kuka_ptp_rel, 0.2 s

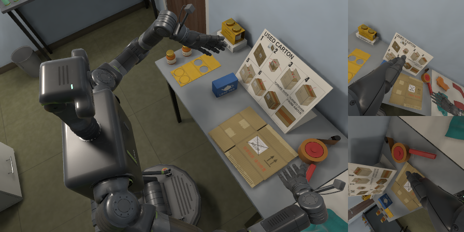R joints 53 32 -39 58 99 -75 78, 588 -159 208, -8 99 -6, 40 -2 -92, 30, tips 55 104 75, 27 144 97, 5 153 102, -18 145 97, -40 120 89. L joints 45 52 -11 125 68 -91 114, 455 220 420, 31 -82 -48, -71 -54 45, 30, tips 55 -104 74, 27 -144 97, 5 -153 102, -17 -145 97, -39 -121 88. Torso joints 358. Base. Camera 224 -385 1123, 2 51 -86, 95 -27 -14

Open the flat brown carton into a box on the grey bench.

R: PTP_REL {A1 -0.82, A2 -0.82, A3 0.07, A4 -1.86, A5 -0.09, A6 0.38, A7 -2.22}
R: GRIP(30.2)
L: PTP_REL {A1 -9.21, A2 -1.69, A3 4.93, A4 -2.04, A5 4.04, A6 4.77, A7 2.91}
L: GRIP(29.5)
L: SET_little({little_x 0.3, little_y 1.7, little_z 1.6})
